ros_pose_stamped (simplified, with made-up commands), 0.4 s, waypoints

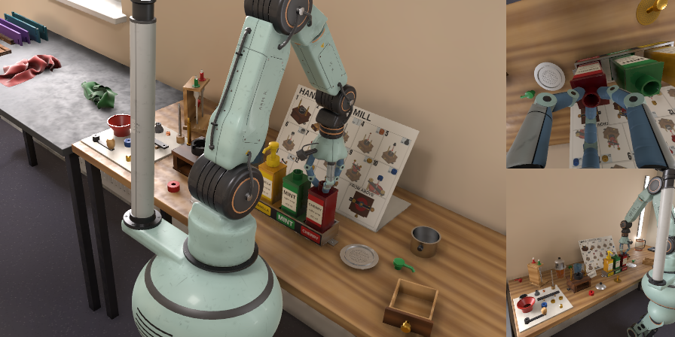R 347 -5 169, -1 1 -100, 68 73 0, 21, tips 0 -18 146, 17 10 146, -15 9 146. Base. Camera -759 -737 1036, 63 56 -53, 68 -74 3
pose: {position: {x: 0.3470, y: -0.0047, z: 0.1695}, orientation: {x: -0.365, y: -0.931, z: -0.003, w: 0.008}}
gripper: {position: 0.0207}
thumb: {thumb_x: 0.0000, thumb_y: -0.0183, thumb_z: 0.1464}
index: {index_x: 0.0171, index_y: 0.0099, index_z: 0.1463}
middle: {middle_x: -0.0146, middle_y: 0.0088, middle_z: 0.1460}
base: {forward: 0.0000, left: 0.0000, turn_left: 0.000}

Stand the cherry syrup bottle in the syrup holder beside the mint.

pose: {position: {x: 0.3471, y: -0.0047, z: 0.1645}, orientation: {x: -0.365, y: -0.931, z: -0.003, w: 0.007}}
gripper: {position: 0.0251}
thumb: {thumb_x: 0.0000, thumb_y: -0.0216, thumb_z: 0.1466}
index: {index_x: 0.0204, index_y: 0.0112, index_z: 0.1464}
middle: {middle_x: -0.0179, middle_y: 0.0101, middle_z: 0.1463}
base: {forward: -0.0003, left: 0.0000, turn_left: 0.000}
